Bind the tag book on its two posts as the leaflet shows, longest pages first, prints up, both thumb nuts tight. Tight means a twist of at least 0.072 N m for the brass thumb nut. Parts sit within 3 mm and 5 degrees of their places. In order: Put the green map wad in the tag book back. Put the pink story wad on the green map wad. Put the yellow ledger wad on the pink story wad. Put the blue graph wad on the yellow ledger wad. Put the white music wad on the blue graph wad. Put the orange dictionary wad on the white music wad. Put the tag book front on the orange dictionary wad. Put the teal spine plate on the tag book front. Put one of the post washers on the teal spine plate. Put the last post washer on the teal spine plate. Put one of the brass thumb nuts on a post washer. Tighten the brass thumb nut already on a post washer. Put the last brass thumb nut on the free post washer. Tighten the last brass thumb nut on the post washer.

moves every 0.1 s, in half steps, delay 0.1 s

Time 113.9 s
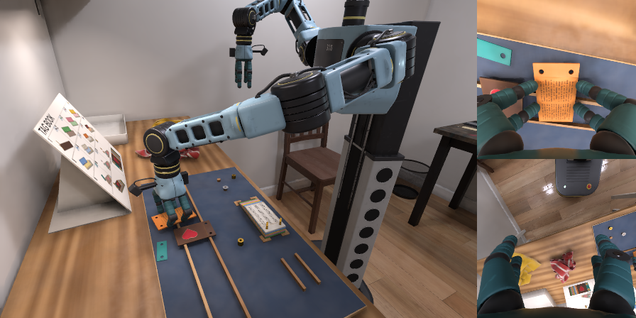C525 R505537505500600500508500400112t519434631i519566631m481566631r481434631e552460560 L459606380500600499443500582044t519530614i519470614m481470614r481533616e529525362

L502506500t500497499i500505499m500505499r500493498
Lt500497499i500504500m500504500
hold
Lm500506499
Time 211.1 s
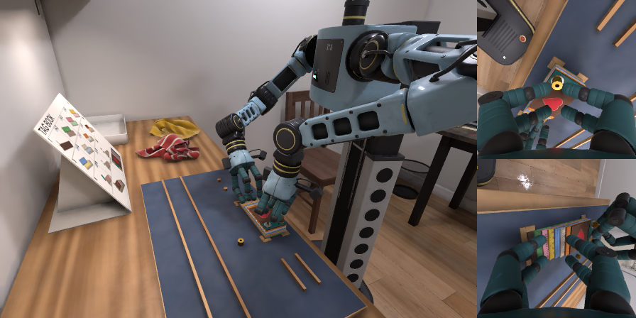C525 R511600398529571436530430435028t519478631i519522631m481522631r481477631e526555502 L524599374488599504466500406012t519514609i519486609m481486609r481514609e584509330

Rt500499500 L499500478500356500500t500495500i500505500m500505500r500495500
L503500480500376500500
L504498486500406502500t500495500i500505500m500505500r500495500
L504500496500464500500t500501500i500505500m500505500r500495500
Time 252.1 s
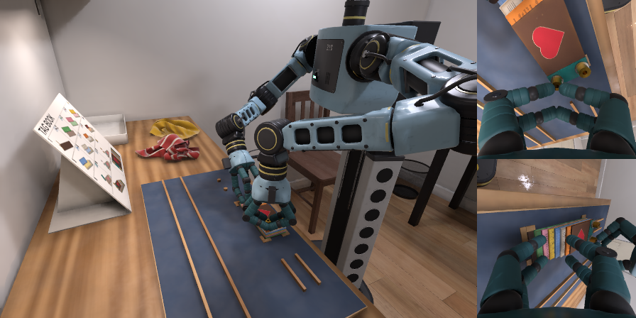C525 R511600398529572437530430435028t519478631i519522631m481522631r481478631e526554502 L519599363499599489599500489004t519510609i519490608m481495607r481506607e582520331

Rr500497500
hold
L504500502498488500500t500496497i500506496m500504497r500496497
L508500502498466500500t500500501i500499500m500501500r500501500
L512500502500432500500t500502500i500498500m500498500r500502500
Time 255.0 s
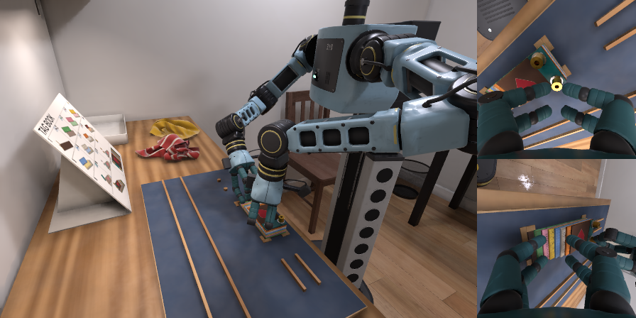C525 R511600398529572437530430435028t519478631i519522631m481522631r481478631e526554502 L515599368488599500502500400013t519514609i519486609m481486609r481514609e585521332

Rr500497501 L507498484500392500500
Lt500495500i500505500m500505500
L502500500498494500500t500501500i500501500m500505500r500495500
L498502510498550502500m500505500
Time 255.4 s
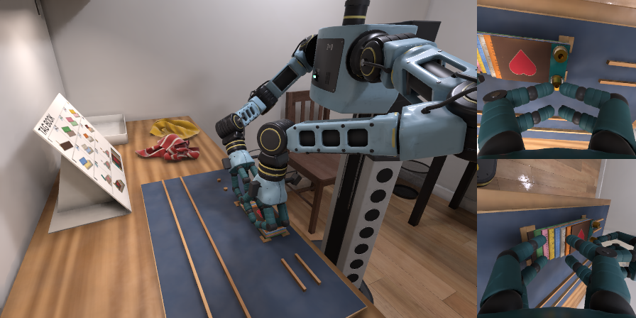C525 R511600398529572437530430435028t519478631i519522631m481522631r481477631e526554502 L516598365490599494554500416005t519510609i519490609m481491609r481510609e585523332

L497502516500596502500r500495500
L499500520500626500500t500498499i500503498m500502498r500499498
L501500522500640500500t500496499i500504497m500503497r500498497
L503500522500644502500
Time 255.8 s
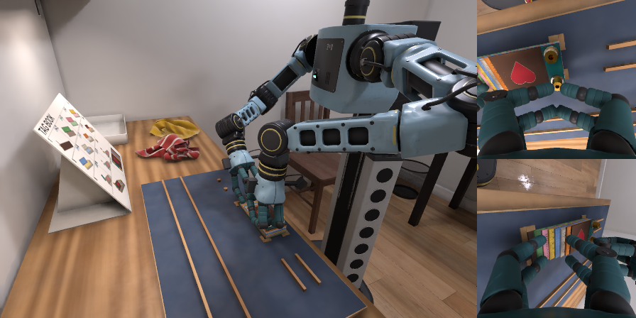C525 R511600398529572437530430435028t519478631i519522631m481522631r481477631e526554502 L515599368489599500503500400005t519511608i519490608m481494609r481507609e584520332

L509502522500644502500i500504498r500497498
L513502520500644502500i500505497m500503497r500497498
L517502519500642500500t500497498i500506497m500504497r500496498
L520502515502642500500t500496498i500506496r500496497
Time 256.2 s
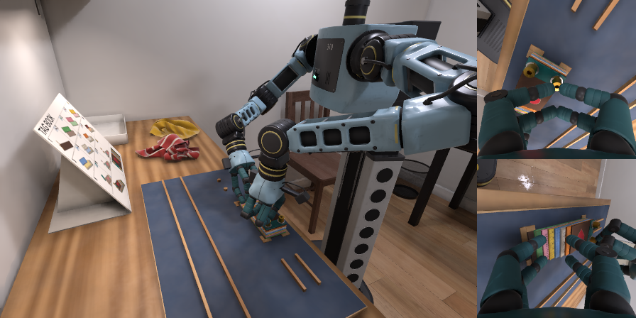C525 R511600398529572437530430435028t519478631i519522631m481522631r481477631e526554502 L517599371492599508427500431004t519510608i519490608m481494608r481507608e584519331

L522502511502644500500i500507496m500505497r500495497
Rt500497501 L524502507502644500500
L524502501500644500500t500495497i500508495m500506496r500494496
L522502497500644500500
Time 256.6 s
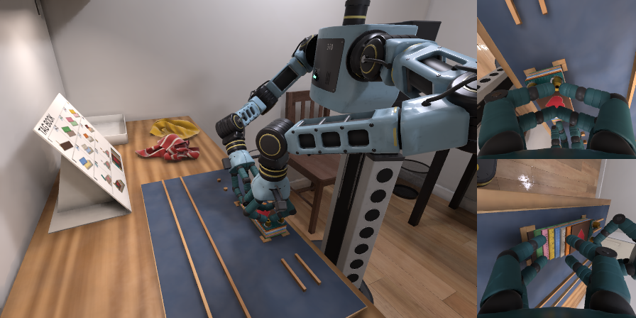C525 R511600398529572437530430435028t519477631i519522631m481522631r481477631e526554502 L520599372501599512400500508004t519510608i519490608m481495608r481506608e583520332

L520502493500644500500t500494496i500509494m500507494r500493495
L518502489500644500500i500510493
L515502484500644500500t500493495m500508493r500492494
L513502482500644498500
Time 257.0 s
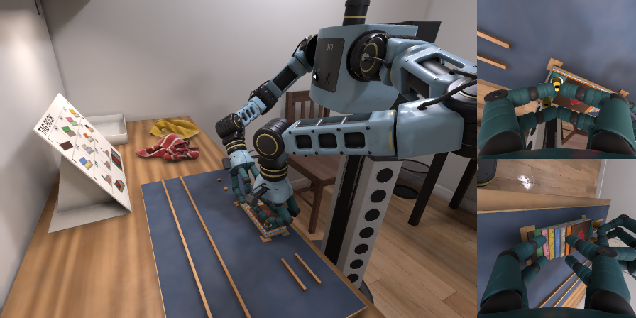C525 R511600398529572437530430435028t519477631i519522631m481522631r481477631e526554502 L524599370509599507440500580004t519510608i519490608m481495608r481506607e583521332

L507502480500644498500
L503502480500644498500
L499502480500644500500
L495502482500644500500
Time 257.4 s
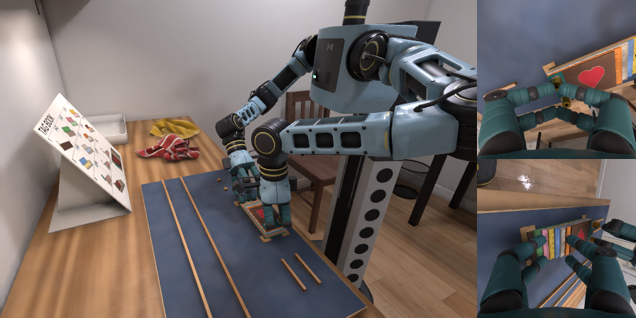C525 R511600398529572437530430435028t519477631i519522631m481522631r481477631e526554502 L524599367511599498520500598004t519510608i519490608m481495608r481506607e582522332

L491502484500644500500
L486502488498644500500
L482502489498644500500
L482502493498630500500
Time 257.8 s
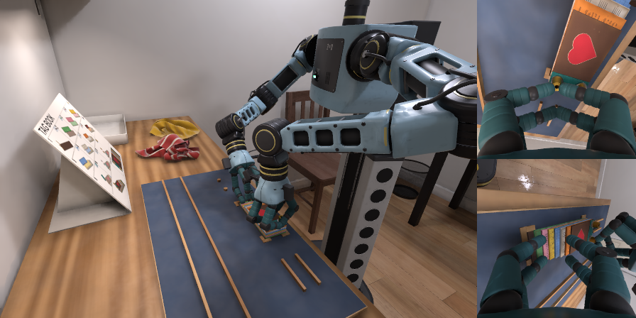C525 R511600398529572437530430435028t519477631i519522631m481522631r481477631e526554502 L522599363505599490586500550004t519510608i519490608m481495608r481506607e582521332

L486502498500608500500
L490502500498576500500
L496502500498542500500
hold
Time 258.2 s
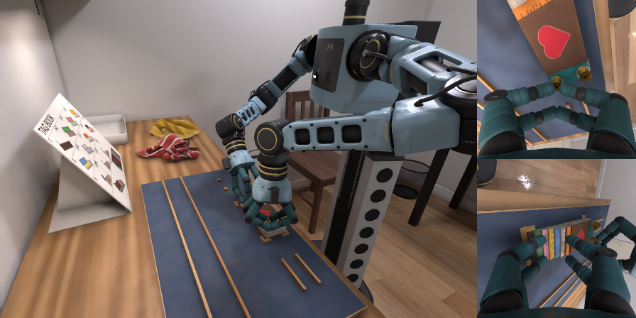C525 R511600398529572437530430435028t519477631i519522631m481522631r481477631e526554502 L519599363499599488600500493004t519510608i519490608m481495608r481506607e582520332

hold
hold
L502502500500500500500
hold
hold
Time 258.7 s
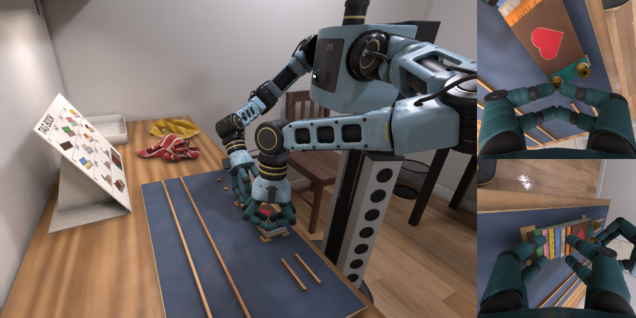C525 R511600398529572437530430435028t519478631i519522631m481522631r481477631e526554502 L519599363499599488599500488004t519510608i519490608m481495608r481506607e582519332

L506502500500476500500t500495496i500509494m500506495r500494495
L510502500500448500500t500498499i500503498m500502498r500498498
L516502503500410500500t500501500i500499500m500499500r500501500
Rr500498501 L520502505500382500500t500503500i500496500m500497500r500503500
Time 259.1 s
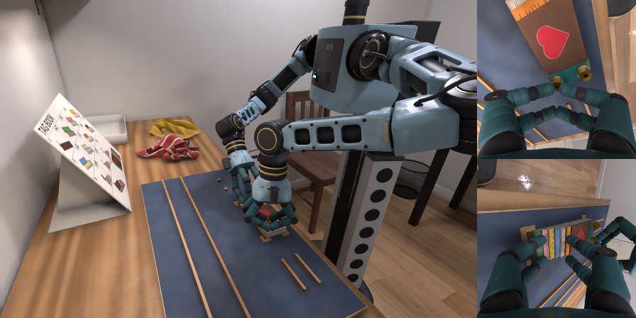C525 R511600398529572437530430435028t519478631i519522631m481522631r481477631e526554502 L520599363501599489599500513004t519510608i519490608m481494608r481507608e582520332

Rt501497500 L522502509498364500500t500505500i500495500m500496500r500504500
L522500513498356498500t500503500
L517498519500356498500t500501500i500498500m500497500r500503500
Rt500497501 L513498520500356500500m500496501r500504501
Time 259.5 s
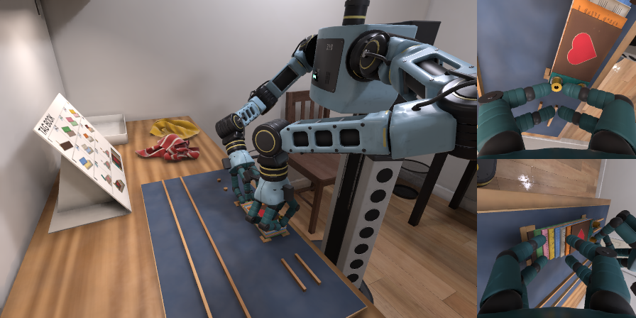C525 R511600398529572437530430435028t519477631i519522631m481522631r481478631e526554502 L524599365510599493559500581012t519514608i519486608m481490608r481510608e582522332

L509498522500356500500t500500501i500500501m500496501e506512502
L503500522500356500500e506510502
L499500522500356498500r500502501
L495500522500356500500
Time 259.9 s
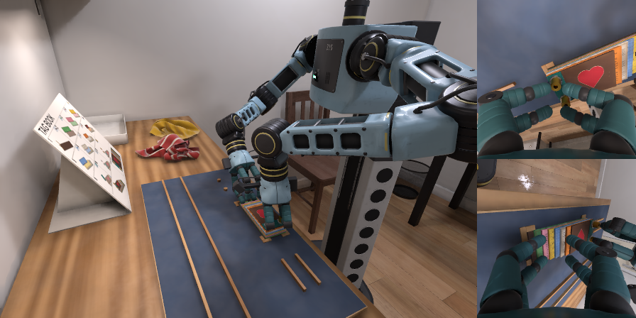C525 R511600398529572437530430435028t519477631i519522631m481522631r481477631e526554502 L524599369512599503478500598013t519514609i519486609m481487609r481513608e582523332

Rt499497501 L491498522500356500500m500499500
L487498518500356500500
L484498513500356500500
L482500509500356500500
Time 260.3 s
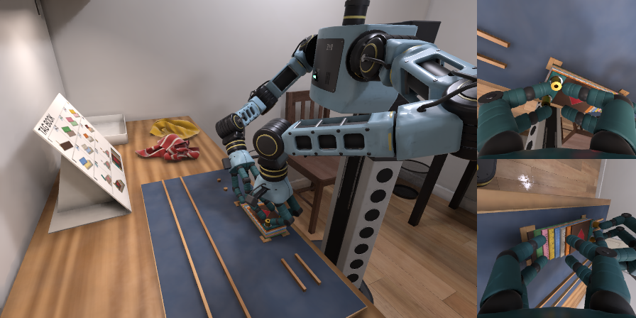C525 R511600398529572437530430435028t518477631i519522631m481522631r481478631e526554502 L522599372506599510412500548013t519514609i519486609m481486609r481514609e583521332

L480500505500356500500
L478500501502356500500
L478498497502356500500
Rt500497501 L480498491500356500500
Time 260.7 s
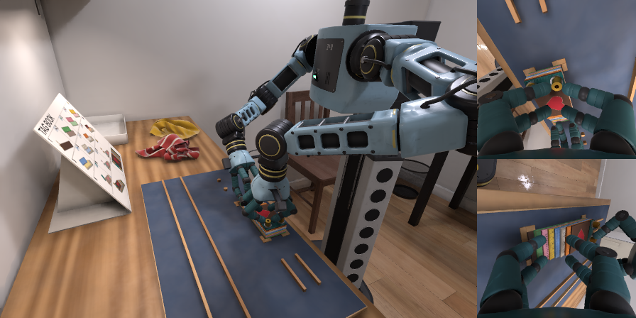C525 R511600398529572437530430435028t518477631i519522631m481522631r481478631e526554502 L518599372496599511406500466013t519514609i519486609m481486609r481514609e584520331

L484498487500356500500
L487500484500356500500
L491500482500354500500
L495500480500354500500
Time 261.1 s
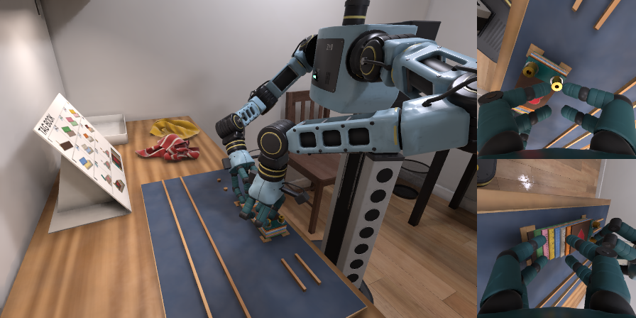C525 R511600398529572437530430435028t518477631i519522631m481522631r481478631e526554502 L515599370489599504463500407013t519514609i519486609m481486609r481514609e584520332

Rr500497501 L501498478500356500500
L505500478500360500500t500495500i500505500m500505500r500495500
L507500482500380500500
L506500488500408500500t500495500i500505500m500505500r500495500
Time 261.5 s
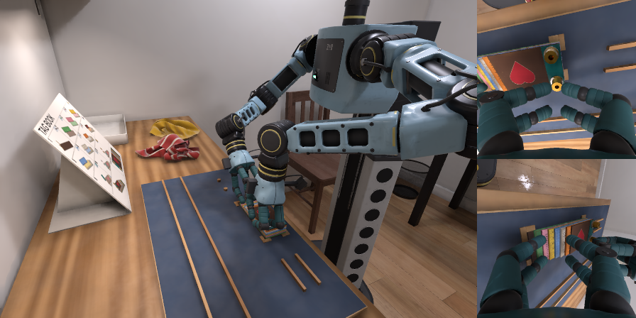C525 R511600398529572437530430435028t518477631i519522631m481522631r481477631e526554502 L515599366489599495542500409007t519511609i519488609m481489609r481511609e585522332

L504500496500464500500t500501500i500500499m500505500r500495500
L500500504500520500500m500505500r500495500
L498502514500574502500i500499500m500505500r500495500
L495500518500612502500t500496498i500505497m500503497r500497497
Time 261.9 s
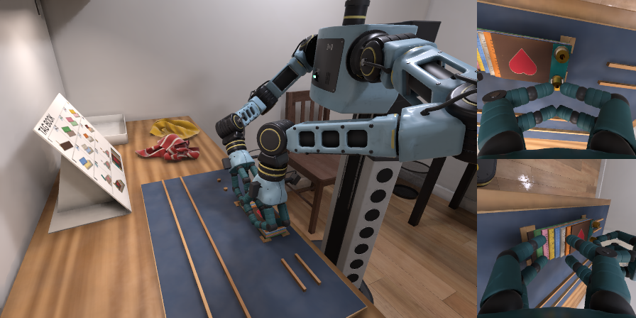C525 R511600398529572437530430435028t518477631i519522631m481522631r481477631e526554502 L515599366490599495543500410007t519512609i519489609m481493609r481507610e585522332

L499500522500632502500i500505498m500502497
L501500522500640500500
L505500522500640500500i500504498
L509502522500640502500i500505498m500503498r500497498
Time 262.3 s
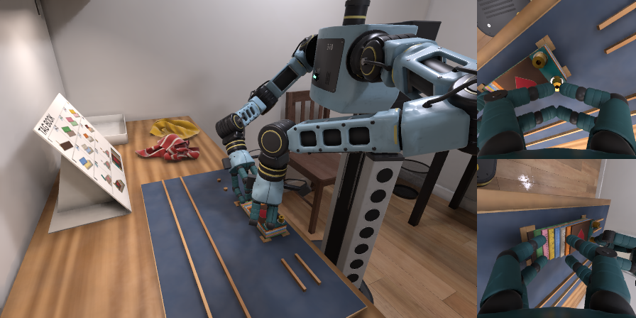C525 R511600398529572437530430435028t518477631i519522631m481522631r481477631e526554502 L515599369490599504466500406004t519511608i519490608m481494608r481506608e584520331

L513502520500642502500t500496498i500505497m500503497r500497497
L517502517500642502500i500506496m500504497r500496497
L520502513500642500500t500495497i500507496r500495497
L522502509502642500500m500505497r500495497
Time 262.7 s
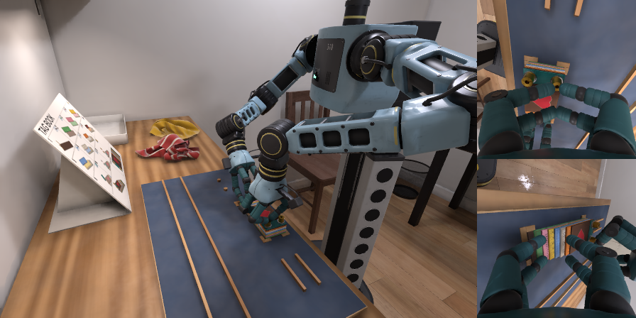C525 R511600398529572437530430435028t518477631i519522631m481522631r481477631e526554502 L518599372495599510408500462004t519510608i519490608m481494607r481506607e584519331

L524502505502642500500t500494497i500508495m500505496r500495496
L524502501502642500500
L522502497500642500500t500494496i500509494m500506495r500494495
L520502493500642500500t500493496i500510493m500507495r500493495
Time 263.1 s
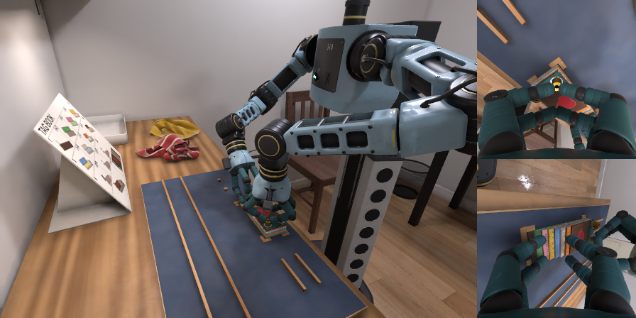C525 R511600398529572437530430435028t518477631i519522631m481522631r481477631e526554502 L522599372505599511409500542004t519510609i519490608m481494607r481506607e583520332

L518502489500642500500
L514502486500642500500t500493495i500511492m500508494r500492494
L511502482500642498500t500492494i500512491
L507502480500642498500i500513490m500509493r500491493
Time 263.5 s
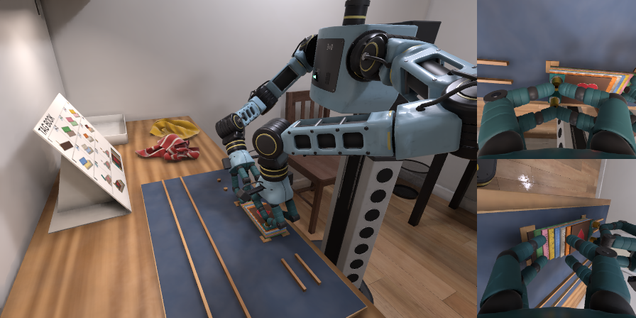C525 R511600398529572437530430435028t518477631i519522631m481522631r481477631e526554502 L524599369511599503470500596004t519510609i519490608m481494607r481505607e582522332

L503502480500642498500
Rt501498501 L499502480500642500500t500491493i500514489m500510492r500490492
L493502482500642500500
L489502484498642500500
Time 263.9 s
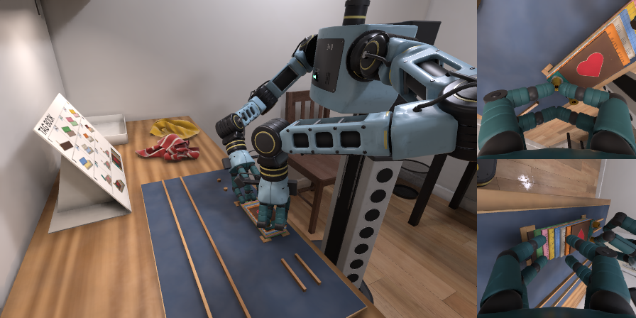C525 R511600398529572437530430435028t519478631i519522631m481522631r481477631e526554502 L524599365510599494551500586004t519510609i519490608m481495607r481505607e582522332

Rt500497501 L486502488498642500500
L482502491498642500500
L480502495498642500500
L480502499500638500500
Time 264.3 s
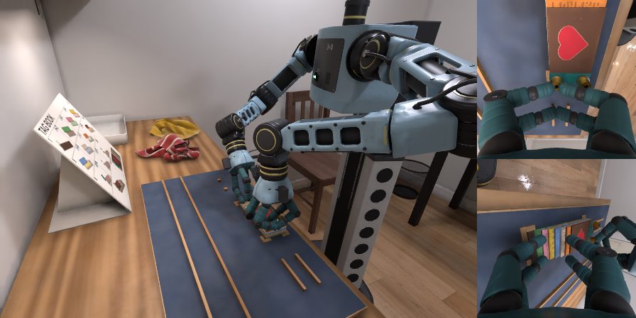C525 R511600398529572437530430435028t519478631i519522631m481522631r481477631e526554502 L521599363502599489598500521004t519510609i519490608m481495607r481505607e582520332

L482502501500620500500
L486502504498594500500
L492502504498558500500
hold
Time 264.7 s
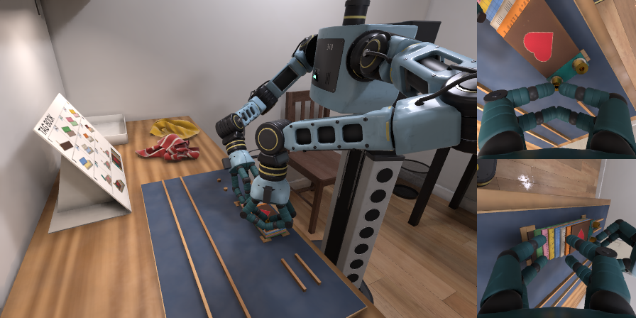C525 R511600398529572437530430435028t519478631i519522631m481522631r481477631e526554502 L518599363496599489593500463004t519510609i519490608m481495607r481505607e582519331

L500502502500510500500
hold
Rt499497500
Rr500498501
Lt500495497i500508495m500506496r500494496
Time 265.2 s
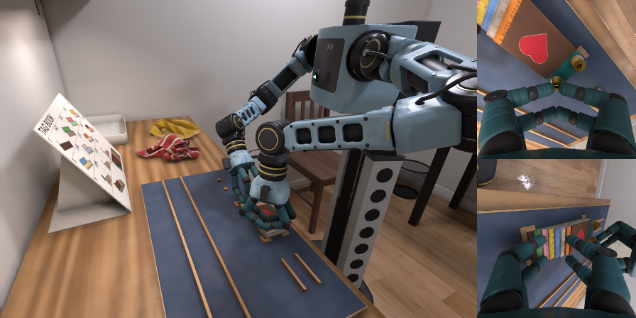C525 R511600398529572437530430435028t518477631i519522631m481522631r481477631e526554502 L518599363495599489591500458004t519510609i519490608m481495607r481505607e582519331

Lt500501500i500501500m500501500r500501500
Lt500502500i500498500m500498500r500502500
Rt500497501 Lt500504500i500495500m500496499r500504499
Lt500504500m500496499r500503499
L502500500i500498500
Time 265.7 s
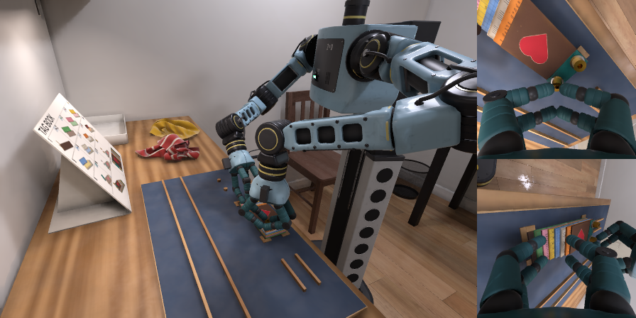C525 R511600398529572437530430435028t518477631i519522631m481522631r481478631e526554502 L518599363495599489591500458009t519513608i519488608m481492607r481508607e582519331

Lt500501500i500499500m500496501r500504501
hold
Rr500497501 L504498500500488500500m500497502r500504502
L506500498500464500500m500498502
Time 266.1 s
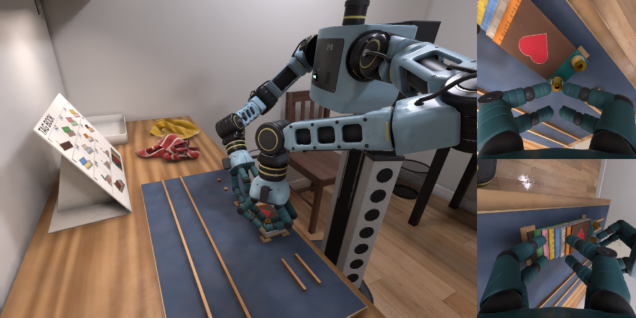C525 R511600398529572437530430435028t518477631i519522631m481522631r481478631e526554502 L518599363495599489592500460012t519514609i519486608m481488608r481512608e582519331

Rt501497501 L512500498500430500500m500498501
L518500499500394500500i500500501
L522498503500370500500
L524498505498358500500
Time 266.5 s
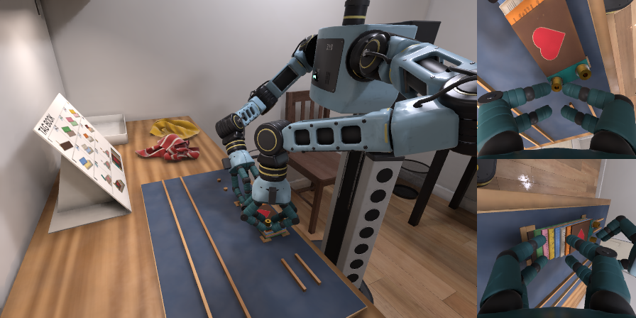C525 R511600398529572437530430435028t519477631i519522631m481522631r481478631e526554502 L520599363502599489599500512013t519514609i519486609m481486609r481514609e582520332

L522498509498366500500
L518500509500388500500
L512500508500422500500t500496500i500505499m500505500r500495500
L506500506500458500500
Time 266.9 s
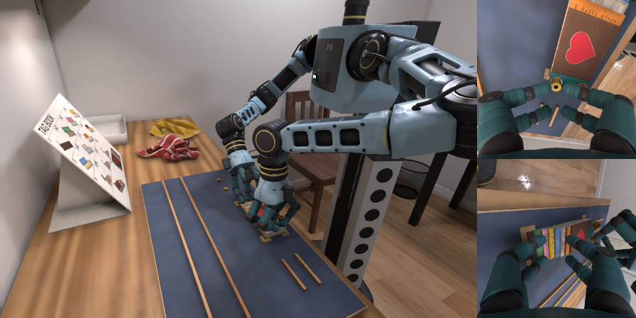C525 R511600398529572437530430435028t519477631i519522631m481522631r481477631e526554502 L523599364508599492569500572011t519514609i519487609m481487609r481513609e582521332

Rt500497501 L504500504500482500500t500496501i500505500m500505500r500495500
Li500499500m500505500r500495500
Lt500501500m500505500r500495500
Lt500500499i500501499m500503500r500497500
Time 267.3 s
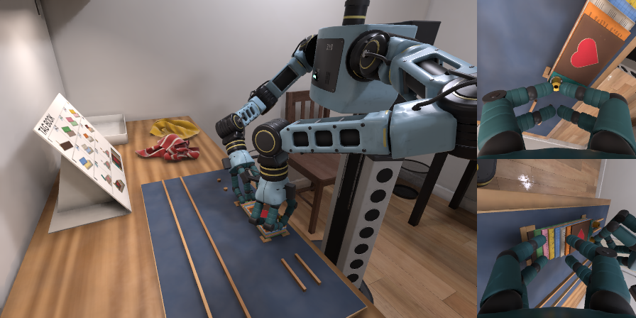C525 R511600398529572437530430435028t519477631i519522631m481522631r481477631e526554502 L524599365509599493563500578007t519511609i519488609m481493609r481507609e582521332

Lt500497498i500506497m500502497r500497497
Rt499497501 L502500500m500502497
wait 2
L502502500500510500500t500497499i500506497m500503498r500497498
L500502498500526500500
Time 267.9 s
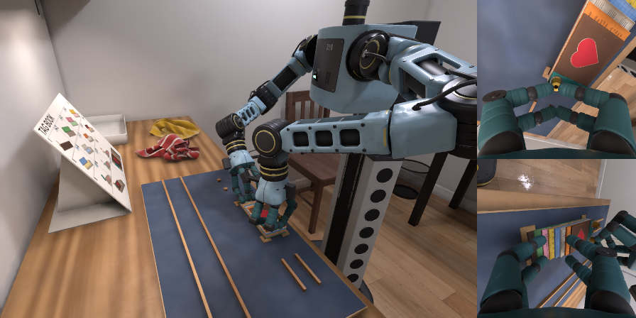C525 R511600398529572437530430435028t518477631i519522631m481522631r481477631e526554502 L524599365509599493564500577004t519510608i519489609m481493608r481506608e582521332

L496502496500552500500t500496498i500507496m500504497r500496497
L492502492500576500500
Rt500497501 L488502492498594500500t500496497i500508495m500505496r500495496
L486502494498604500500
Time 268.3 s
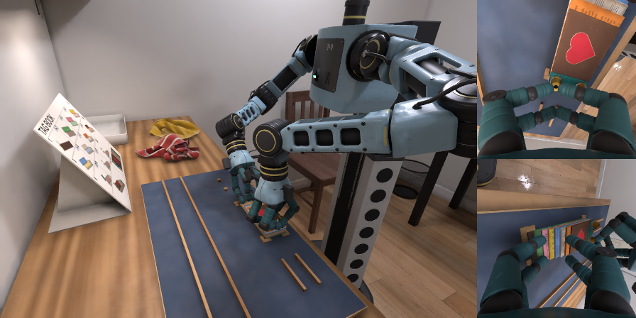C525 R511600398529572437530430435028t518477631i519522631m481522631r481477631e526554502 L522599364506599491584500554004t519509608i519489608m481494607r481506607e582520332

L486502496498598500500t500495497i500509495m500506496r500494496
L488502498500584500500t500494496i500510494m500507495r500494495
L492502498500558500500
L496502498500534500500t500493496i500511493m500507495r500493495
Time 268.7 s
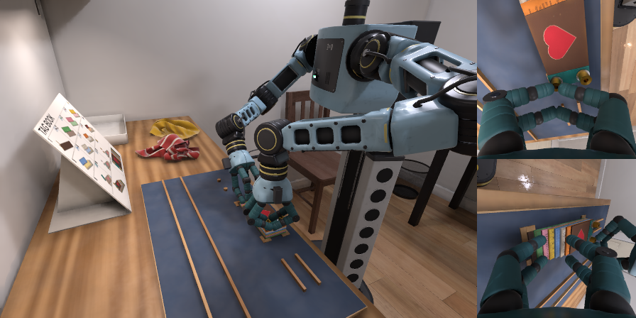C525 R511600398529572437530430435028t518478631i519522631m481522631r481477631e526554502 L520599363500599489600500504004t519510608i519490608m481494607r481505607e582520332

Rt501497501 Lt500493495m500508494r500492494
Lt500492495i500512492
Lt500492494i500512491m500509493r500491493
hold
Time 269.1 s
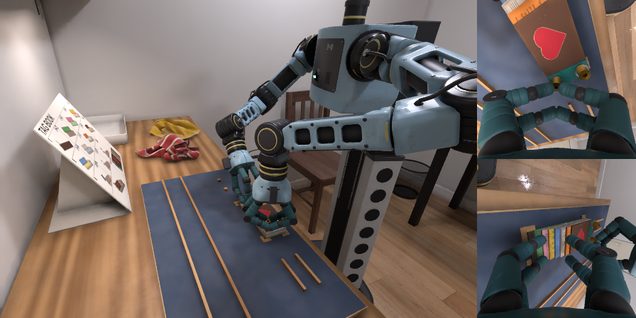C525 R511600398529572437530430435028t519478631i519522631m481522631r481477631e526554502 L520599363499599489600500494004t519510608i519490609m481495607r481505607e582519331

Lt500493495i500510493m500507494r500493494
Lt500498498i500504498m500502498r500497498
Lt500501500i500499500m500499500r500501500
Lt500503500i500496500m500497500r500503500
Lt500506500i500494500m500495500r500505500
Lt500515502i500483503m500483502r500517502
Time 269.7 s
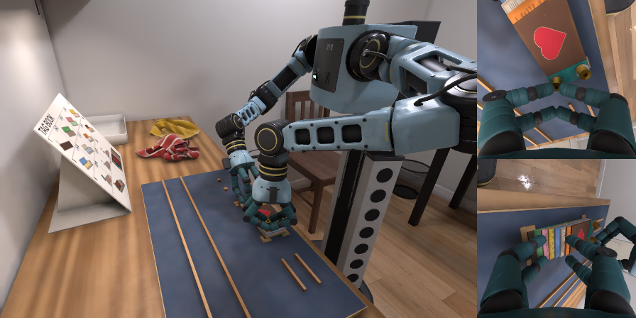C525 R511600398529572437530430435028t519478631i519522631m481522631r481477631e526554502 L519599363499599489600500494007t519511608i519488608m481492607r481508607e582519331

Rt500497500 Lt500515502i500486502m500483503r500518503
L502498502t500510502i500491502
hold
Rt499497501 Lm500497501
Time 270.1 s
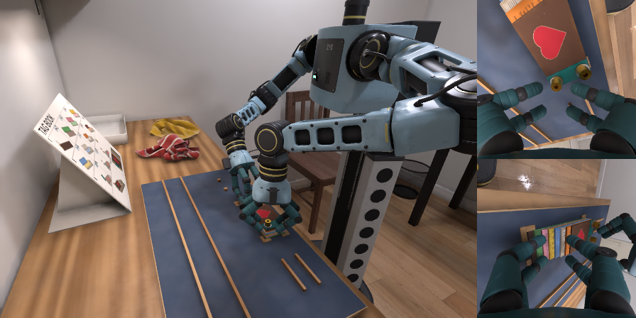C525 R511600398529572437530430435028t519477631i519522631m481522631r481477631e526554502 L520599363499599489600500494036t519526610i519474611m481476610r481524610e582519331

Rr500497500
hold
R502502500 L500498500m500499500
R500488504 L500490500
R498472512t500491501i500507500m500507500r500491501 L502480500500498500500
R489448530t500487500i500510500m500510500r500488500 L502460498498490502500
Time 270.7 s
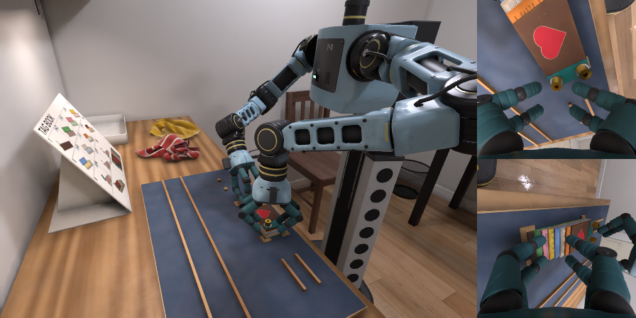C525 R511599398530572437530430435031t518475632i519522631m481522631r481475631e526554503 L519598363499599489600500494036t519526611i519474611m481474611r481526610e582519331

R480432551t500493499r500493500 L502440494498480502500
R472428571t500498499 L501424484500460504500
R465436581t500502500r500501500 L501422474500444506500
R470452571r500501500 L499436472502442508500
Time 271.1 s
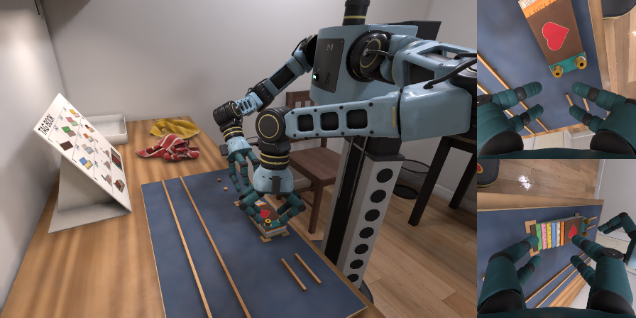C525 R507589406529572436530430435048t518467631i519531631m481531631r481467631e522552513 L519588361499599488600502509036t519526611i519474611m481474611r481526610e583509330

R478466553 L499454476500450506500
R489480530 L501472484500468504500
hold
R498496506 L502494498500494500500
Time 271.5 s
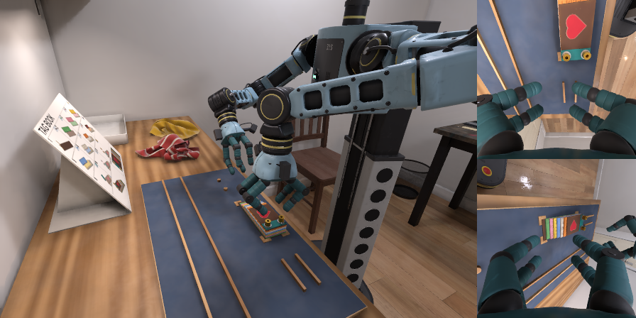C525 R503583414529571436530430435047t518468631i519532631m481532631r481468631e521551518 L519581357499599488594505535036t519526611i519474611m481474611r481526610e585503331

hold
hold
hold
hold
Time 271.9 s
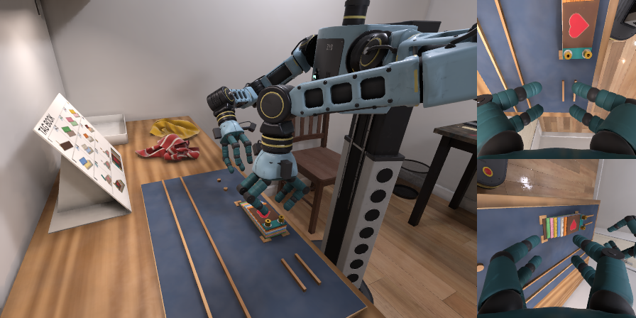C525 R503583415530571436530430435047t518468631i519532631m481532631r481468631e521551518 L519581356499599488593505536036t519526611i519474611m481474611r481526610e585503331

hold
L502500502
hold
hold
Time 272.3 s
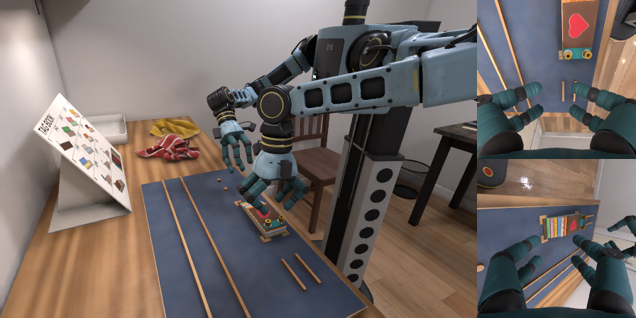C525 R503583415530571437530430435047t518468631i519532631m481532631r481468631e521551518 L519581356499599488593505536036t519526611i519474611m481474611r481526610e585503331

hold
hold
hold
hold
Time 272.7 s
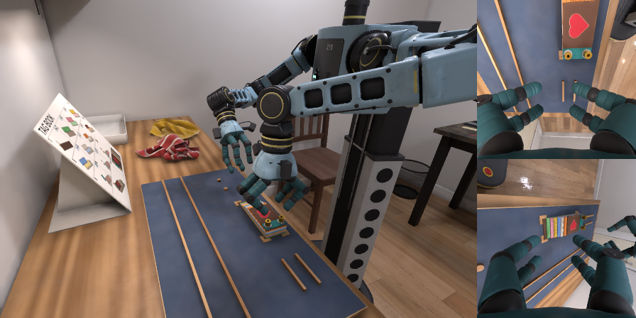C525 R503583415530571437530430435047t518468631i519532631m481532631r481468631e521551518 L519581356499599488593505536036t519526611i519474611m481474611r481526610e585503331

done
